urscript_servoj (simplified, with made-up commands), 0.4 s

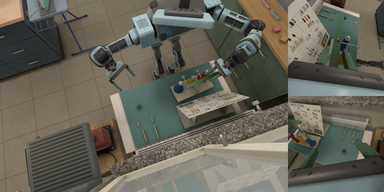R joints 34 78 50 111 -74 93 -7, 420 -471 1133, 67 38 -64, 50 -87 1, 110. L joints 124 39 -76 98 -63 60 -29, 537 40 1033, 5 -77 -64, -100 -7 0, 38. Torso joints 333. Base. Camera 826 -434 2037, -30 3 -95, 33 94 -7
right: servoj([0.5942, 1.3681, 0.8685, 1.9310, -1.2965, 1.6167, -0.1208])
right: rq_move(0)
left: servoj([2.1685, 0.6855, -1.3189, 1.7185, -1.1011, 1.0517, -0.5109])
left: rq_move(167)
set_torso([0.333])
set_base([0.000, 0.000, 0.0000])

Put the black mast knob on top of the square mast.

right: servoj([0.5542, 1.2555, 0.8499, 1.9932, -1.3811, 1.5968, -0.1572])
right: rq_move(109)
left: servoj([2.2275, 0.7419, -1.2776, 1.7556, -1.0657, 1.1053, -0.4527])
set_base([0.000, 0.000, -0.0001])
